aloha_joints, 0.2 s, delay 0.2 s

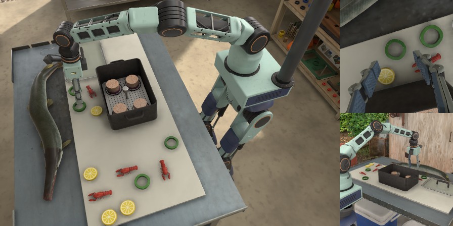R joints -6 61 -37 55 36 67 -24, 710 -112 105, 12 0 -99, -4 -100 0, 71. Torso joints 428. Base. Camera 609 697 957, -21 -56 -81, -94 33 1
[-0.108, 1.057, -0.643, 0.957, 0.625, 1.173, -0.410, 0.51, 0.428, 0.000, 0.000, 0.000]

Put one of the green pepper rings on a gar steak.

[-0.085, 1.121, -0.631, 0.866, 0.634, 1.177, -0.373, 0.51, 0.428, 0.000, 0.000, 0.000]
